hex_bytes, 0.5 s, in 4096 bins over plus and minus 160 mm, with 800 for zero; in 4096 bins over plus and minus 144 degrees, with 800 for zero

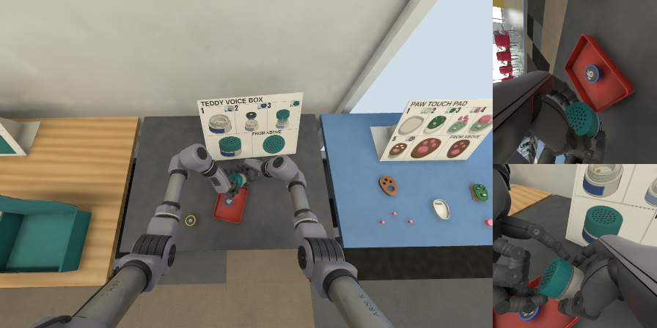R -21 848 262, -49 77 -42, -43 20 88, 33, tips 16 13 124, 23 78 126, 5 45 63, -12 43 56, -28 40 51. L -51 827 245, 62 71 33, -11 -33 94, 52, tips 15 -13 124, 23 -80 125, 5 -80 125, -12 -43 56, -28 -40 51. Base. Camera 933, 0 93 36, 100 0 0

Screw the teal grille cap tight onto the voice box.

7FF8007FD82A7F97FCCF17F47FD8028008008008008008008008008008008008007FD7FC8028058019096B98008CD81B80278680E80078C81C8008008007FF8177FF800800800
